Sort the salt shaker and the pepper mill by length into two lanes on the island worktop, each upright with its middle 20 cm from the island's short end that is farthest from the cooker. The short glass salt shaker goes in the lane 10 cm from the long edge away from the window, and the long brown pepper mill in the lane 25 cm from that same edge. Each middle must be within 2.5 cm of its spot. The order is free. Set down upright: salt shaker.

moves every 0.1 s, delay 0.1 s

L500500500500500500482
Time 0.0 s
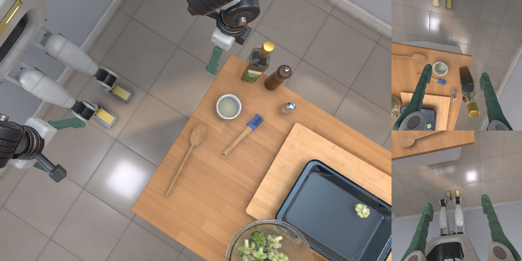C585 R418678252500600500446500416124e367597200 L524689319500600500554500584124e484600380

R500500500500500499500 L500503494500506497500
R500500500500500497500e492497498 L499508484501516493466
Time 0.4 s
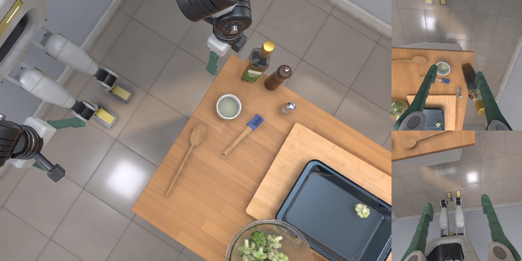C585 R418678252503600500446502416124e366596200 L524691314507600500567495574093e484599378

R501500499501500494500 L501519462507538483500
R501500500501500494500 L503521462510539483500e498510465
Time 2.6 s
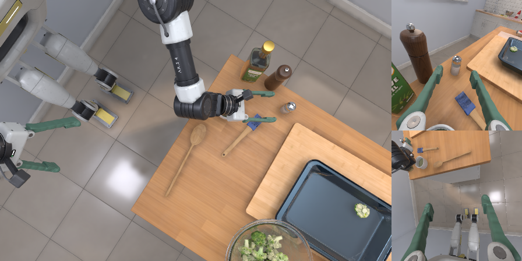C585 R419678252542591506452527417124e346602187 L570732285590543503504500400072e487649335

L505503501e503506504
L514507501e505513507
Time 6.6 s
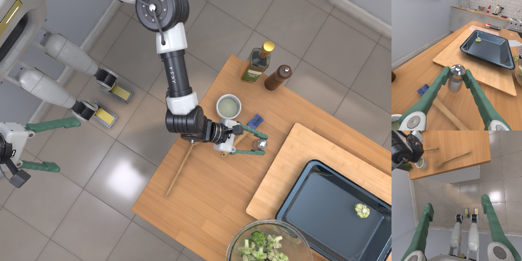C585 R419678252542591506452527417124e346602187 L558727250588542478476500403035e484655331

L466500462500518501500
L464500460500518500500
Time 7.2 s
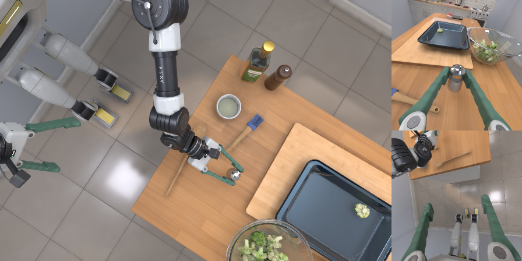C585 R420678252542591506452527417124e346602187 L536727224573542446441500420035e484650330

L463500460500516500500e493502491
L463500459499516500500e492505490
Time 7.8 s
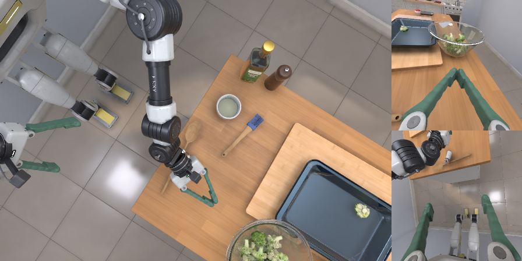C585 R420678252542591506452527417124e347602187 L518727205557542430423500437000e480653326

hold
L493499510503501503540
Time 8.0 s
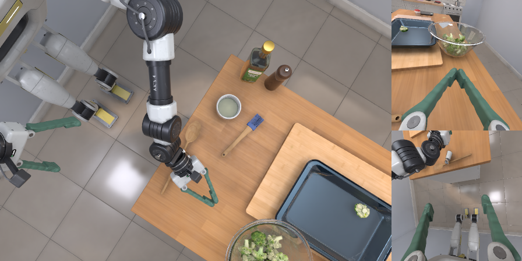C585 R420678252542591505452527417124e346602187 L519727205557542430422500437000e480653326

L485498522507501505540
L480496533510502507540
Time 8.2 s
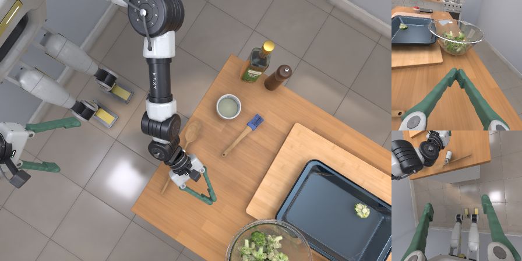C585 R420678252542591506452527417124e346602187 L516727208556546431422500437000e481651327

L476496539513503510540
L474495543514503510540e510471522
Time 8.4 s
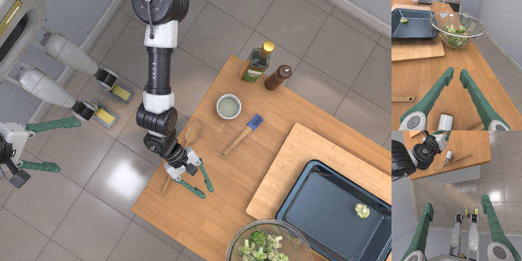C585 R420678252542591506452527417124e346602187 L511726216551554433421500439024e484647332

L472496544514502510527e507471519
L471496545514502510500e506473518
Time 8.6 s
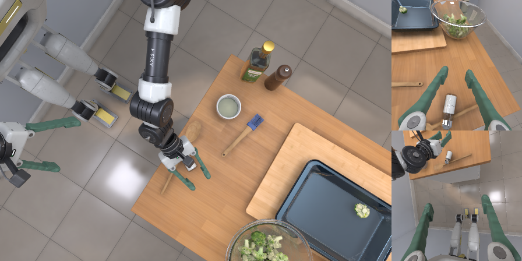C585 R420678252542591506452527417124e346602187 L505725225546564438419500441053e487641337

L472498545514502510500e504477517
L475503541513502509500
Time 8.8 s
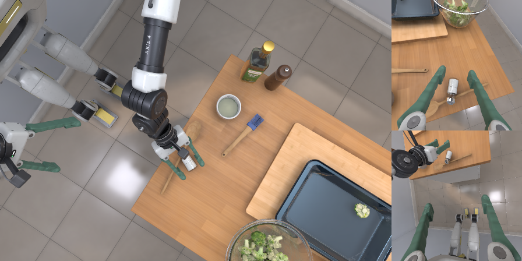C585 R420678252542591506452527417124e346602187 L499724235540573444418500442058e488635341

L479512534513502508500
L490517516510502506500
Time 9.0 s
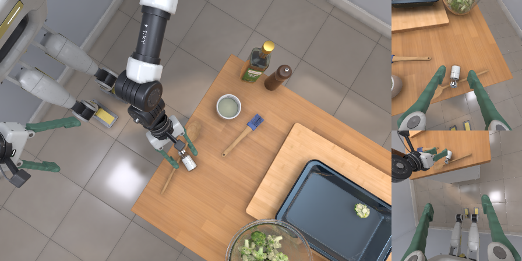C585 R419678252542591506452527417124e346603187 L494726243534580450417500444058e489631345

L500521502506501504500
L502515497503500502500
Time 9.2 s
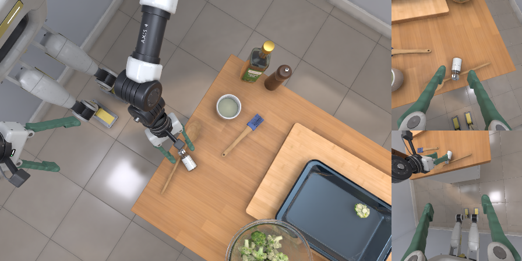C585 R419678252542591506452527417124e346603187 L492730246530584454417500445058e489632345

hold
hold
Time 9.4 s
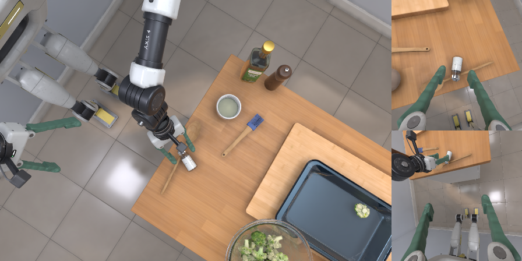C585 R420678252542591506452527417124e346603187 L493732245529585456417500445058e489634343

hold
hold
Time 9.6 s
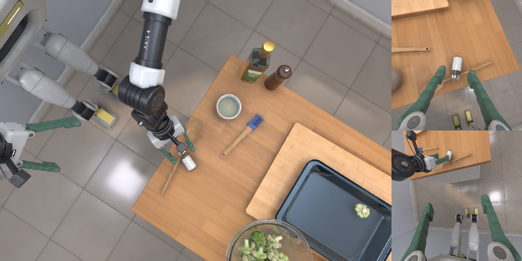C585 R419678252542591506452527417124e346603187 L492732245530585456417500445058e489634343

hold
hold
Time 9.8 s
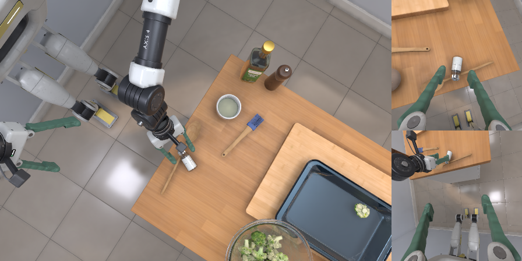C585 R419678252542591506452527417124e346603187 L492732245530585456417500445058e489634343

L501500500
hold
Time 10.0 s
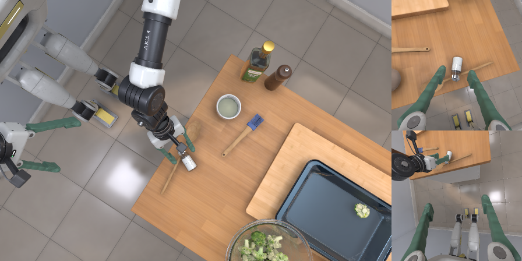C585 R420678252542591506452527417124e346603187 L493732245530585456417500445058e489634343

L500500500
hold
hold
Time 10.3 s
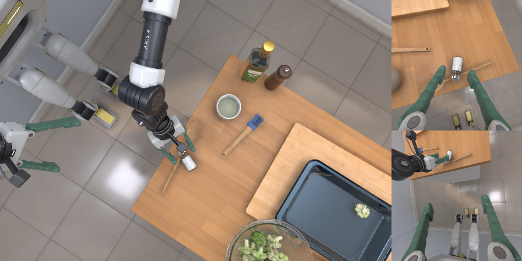C585 R420678252542591506452527417124e346603187 L493732245530585456417500445058e489634343

L502509495
L505517491
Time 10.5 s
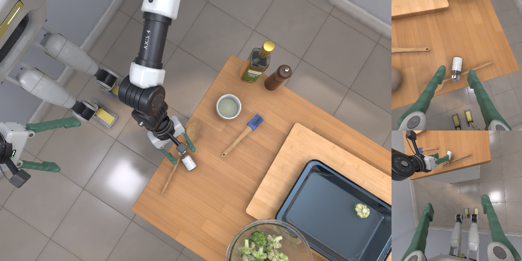C585 R420678252542591506452527417124e346603187 L493732244530585456417500445058e489634343

L507523489
L509524487500500500500
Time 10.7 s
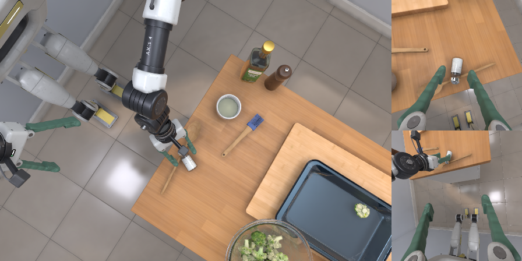C585 R419678252542591505452527417124e346603187 L494737242529585456417500445058e489637341

L508524488e495517487
L507521490e495513489
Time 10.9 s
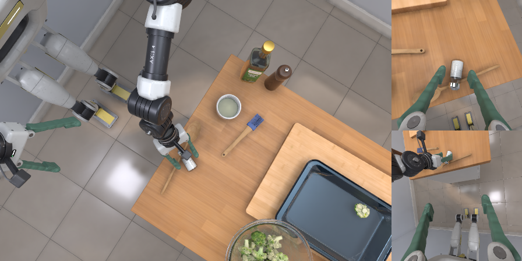C585 R420678252542591505452527417124e346603187 L496743239529585456417500445058e488641339

L505516491
L504513495
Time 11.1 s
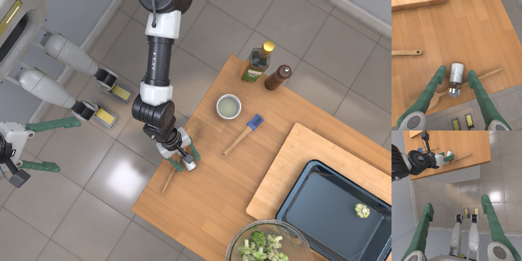C585 R420678252542591505452527417124e346602187 L497747237529585456417500445058e487644336

L503505496
hold
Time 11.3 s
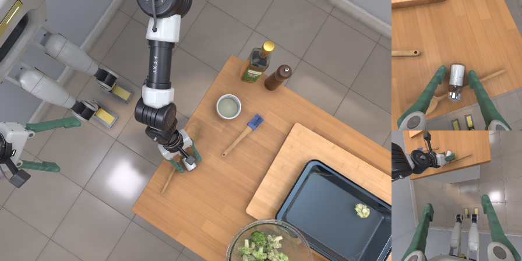C585 R420678252542591505452527417124e346602187 L498749236529585456417500445058e486646335

hold
L500500501500500500460
L500500500500500500460
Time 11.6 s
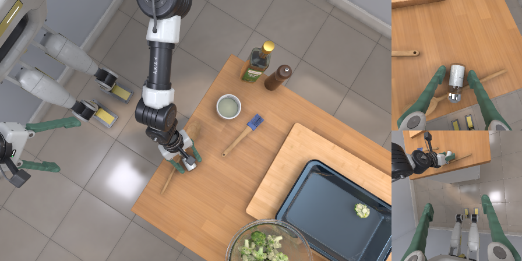C585 R420678252542591505452527417124e346602187 L498749236529585456417500445058e486647334

L500500500500500500460
L500500500500500500460
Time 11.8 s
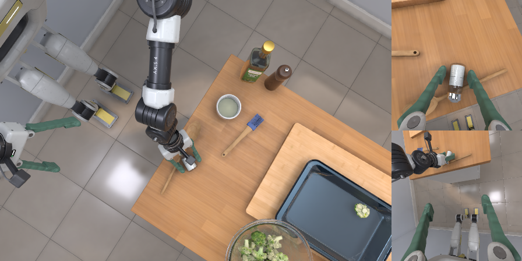C585 R420678252542591506452527417124e346603187 L498749236529585456417500445051e486647335

L500500500500500500460
hold
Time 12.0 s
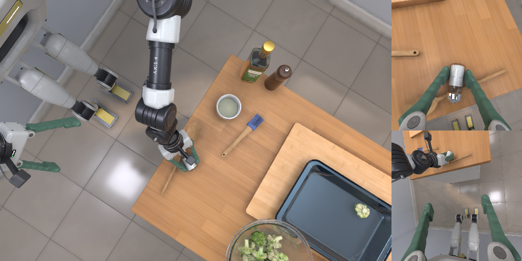C585 R420678252542591506452527417124e346603187 L498749236529585456417500445039e486647335

L500499500
L500493500
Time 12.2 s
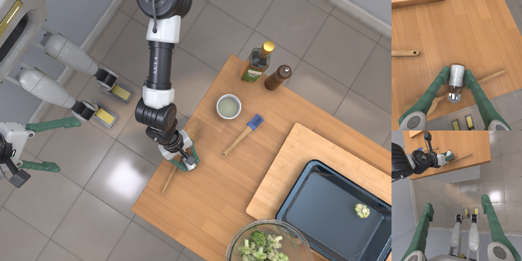C585 R420678252542591506452527417124e346603187 L498749236529585456417500445039e486647335

L500485500
L500478500
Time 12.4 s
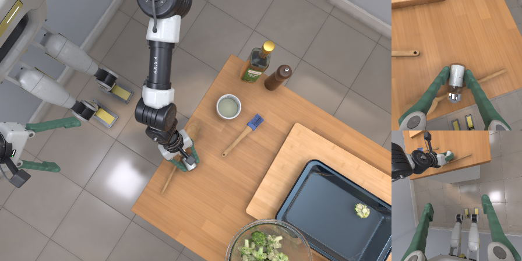C585 R420678252542591506452527417124e346603187 L498748236529585456417500445039e486646335

L499474500
L499482500
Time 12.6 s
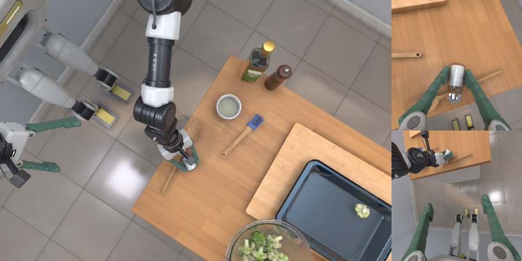C585 R420678252542591506452527417124e346603187 L498744236529585456417500445039e486643336

hold
hold
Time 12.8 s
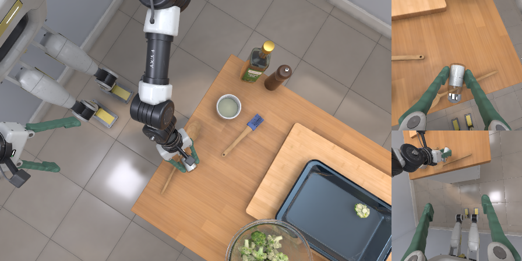C585 R419678252542591506452527417124e346602187 L498739236529585456417500445039e486640336

hold
L501492499496493504500
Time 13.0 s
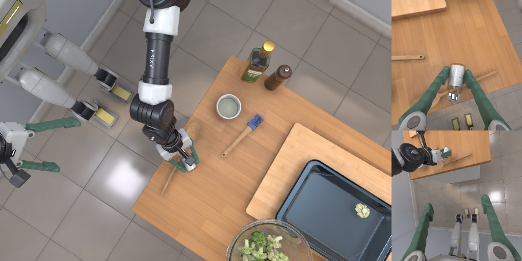C585 R420678252542591506452527417124e346603187 L498739236529585456417500445039e486641336

L500484498492485509500
L500481496489480512500
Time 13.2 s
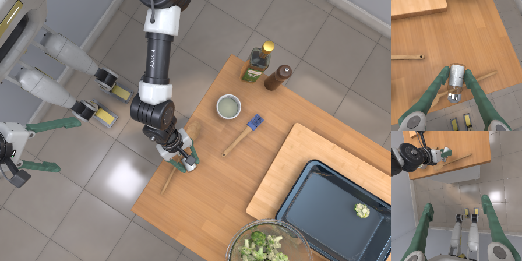C585 R420678252542591506452527417124e346603187 L498738236529584455419497441039e487641337

L500482493488477514500
L501483490487476515500e505506507
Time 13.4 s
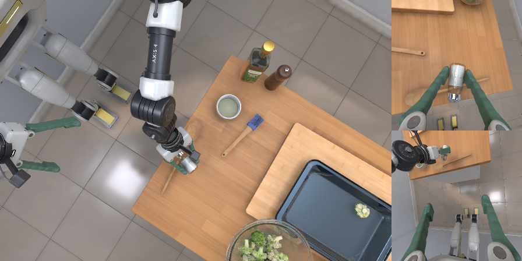C585 R419678252542591506452527417124e346603187 L498734235529583453430485431039e488641339

L501486488487476516500e504508505
L500490487487477517500e504512504
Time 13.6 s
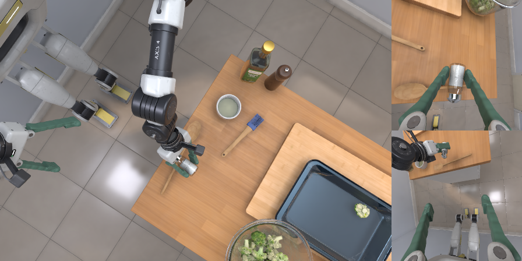C585 R420678252542591506452527417124e346602187 L498730233528582450446470421039e489643341

L501492487487477517500e504514504
L501493486487477518500
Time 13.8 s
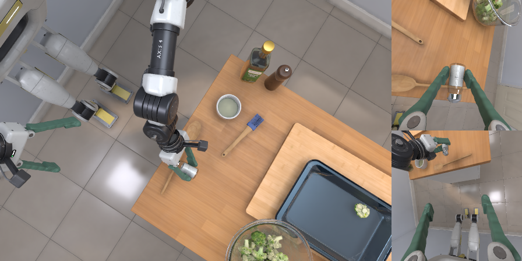C585 R420678252542591506452527417124e346603187 L498728230527580447465456417039e490645342

L501494484487478519500
L500497483488478519500
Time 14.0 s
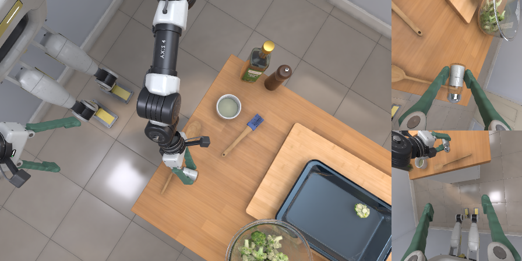C585 R420678252542591506452527417124e346603187 L499726227526578444487445418039e491648342

L500498482488478519500
L500498481488479520500
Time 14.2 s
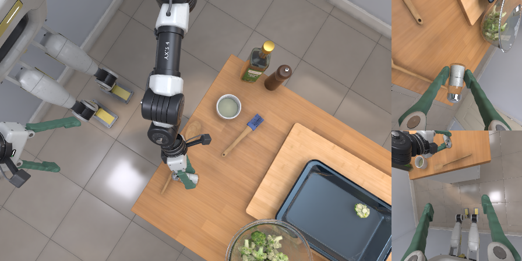C585 R420678252542591505452527417124e346603187 L499725223524577441510437423039e491653342

L501499481488479520500
L501500480488480521500
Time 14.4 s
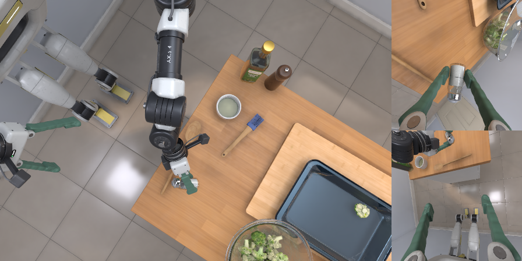C585 R420678252542591506452527417124e346603187 L499725219522575438531434432039e490657341

L500502479489480522500
L500503478490480522500e492518492
